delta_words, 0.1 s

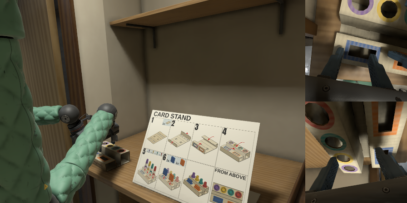R -248 388 1006, -19 87 45, -71 19 -68, 68. L -335 404 1011, 27 93 26, 69 0 -72, 45. Base. Camera 464, -1 18 98, 100 6 0

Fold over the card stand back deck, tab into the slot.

R right 10 up 34 away 3 ccw 7 tipright 3 close 2 L left 33 up 24 away 6 ccw 5 open 6 B500500500
